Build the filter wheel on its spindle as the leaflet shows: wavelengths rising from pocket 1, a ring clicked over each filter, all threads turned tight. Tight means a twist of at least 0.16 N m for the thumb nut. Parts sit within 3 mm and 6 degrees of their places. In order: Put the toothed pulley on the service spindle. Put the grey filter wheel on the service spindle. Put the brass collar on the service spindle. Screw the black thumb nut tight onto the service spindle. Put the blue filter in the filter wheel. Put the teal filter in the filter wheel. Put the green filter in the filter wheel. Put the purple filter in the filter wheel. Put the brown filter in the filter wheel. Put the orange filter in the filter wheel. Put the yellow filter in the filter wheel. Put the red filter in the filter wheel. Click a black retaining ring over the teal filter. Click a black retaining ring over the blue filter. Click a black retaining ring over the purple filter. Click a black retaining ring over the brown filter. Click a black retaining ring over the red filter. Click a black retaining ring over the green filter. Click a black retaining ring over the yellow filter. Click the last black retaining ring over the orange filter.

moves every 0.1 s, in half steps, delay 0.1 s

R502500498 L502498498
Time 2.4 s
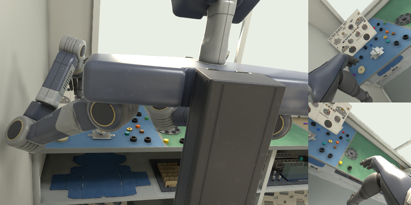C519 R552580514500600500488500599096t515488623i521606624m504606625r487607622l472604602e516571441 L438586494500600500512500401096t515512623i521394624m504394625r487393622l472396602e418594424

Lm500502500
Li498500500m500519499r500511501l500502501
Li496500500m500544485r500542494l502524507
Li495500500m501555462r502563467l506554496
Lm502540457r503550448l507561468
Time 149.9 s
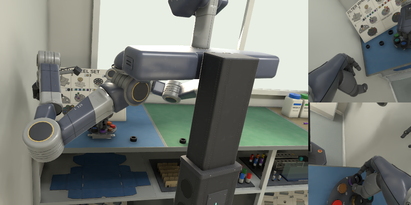C519 R454632540501600499469500405017t515525624i516568625m507545563r490542556l478542551e533586554 L408599495500600500547500412026t515482625i515425625m507457574r490460566l478461560e438587407

hold
hold
hold
hold
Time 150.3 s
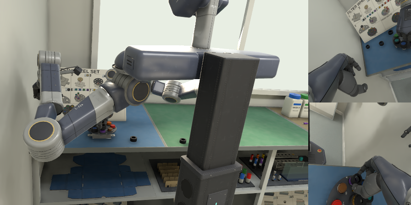C519 R453632540500600500469500405017t515525624i516568625m507545563r490542556l478542551e533586554 L408599495500600500547500412026t515482625i515425625m507457574r490460566l478461560e438587407

R504508501t503523493i503477492m500500501r500501501l501500501
R506516501t504535487i505466485
R504518501t505536486i506465484r500501500
R504514501t505537485i506465484
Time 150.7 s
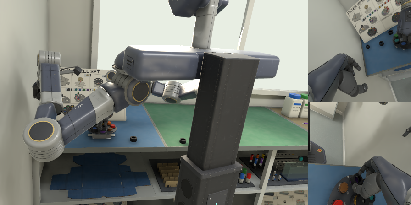C519 R454635540500600500469500405016t515525624i515567625m507545563r490543557l478542552e533588553 L408599495500600500547500412026t515482625i515425625m507457574r490460566l478461560e438587407

R502510498m500500499l500500499
R502508498
R502506498
hold
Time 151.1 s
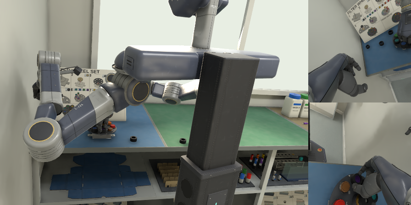C519 R454637540500600500469500405015t517526624i515567625m507545563r490543556l478542551e533588553 L408599495500600500547500412026t515482625i515425625m507457574r490460566l478461560e438587407

R504500499
hold
hold
R502506498
R502512498t502536485i507464483
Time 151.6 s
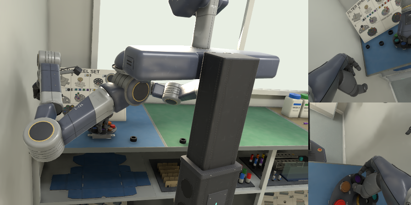C519 R454638540500600500469500405015t517526624i515567625m507545562r490543556l478542551e533588553 L408599495500600500547500412026t515482625i515425625m507457574r490460566l478461560e438587407

R504518499
R504522501
R504526501
R504526501
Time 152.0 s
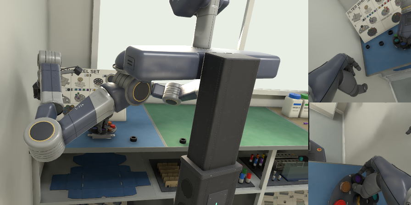C519 R454639540499600500469499405015t517526624i515566625m507545562r490543556l478542551e533589552 L408599494499600500547500412026t515482625i515425625m507457574r490460566l478461560e438587407

hold
hold
R504510501
R506500501
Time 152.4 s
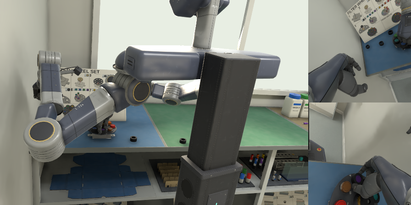C519 R453639540500600499469499405015t517525624i515566625m507545562r490543556l478542551e532589552 L408599495500600500547500412026t515482625i515425625m507457574r490460566l478461560e438587407

R504494501
R504490501
R504490501t503537484i507465484
hold
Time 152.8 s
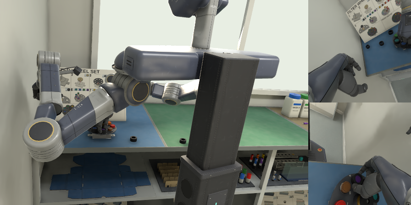C519 R454638540500600500469500405016t516525624i515566625m507545562r490543556l478542551e533589553 L408600495500600499547500412026t515482625i515425625m507457574r490460566l478461560e438587407

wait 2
Rt501520494i503481494
R504494499t500499500i500499500
R504496499t500498500i500501500
R502498498502502500500t500498500i500502500
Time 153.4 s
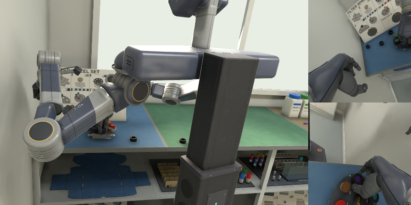C519 R454638540500600499469499405019t516523624i515569625m507545562r490543556l478542551e533589553 L408599495500600500547500412026t515482625i515425625m507457574r490460566l478461560e438587407

Rt500497500i500503500
R504496499t500492500i500507500m500499503r500499502l500499501
R506476501t499491500i500511500m500499506r500498504l501498505e499488508
R512460502t499494500i500507500r500499503l500499503e507484517
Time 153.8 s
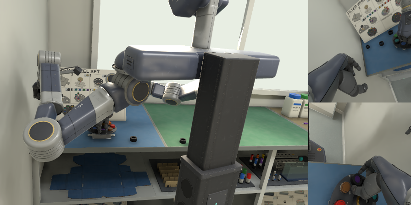C519 R454636541500600500468500405029t516516624i515576625m507544565r490542558l478541553e533588554 L408599495500600500547500412026t515482625i515425625m507457574r490460566l478461560e438587407

R544466507500504500500m500500506r500499506l501499505
R581484512500512500500m500500506l500499504
R608498518500518500500r500499505
R618506520500520500500r500500502l500500502
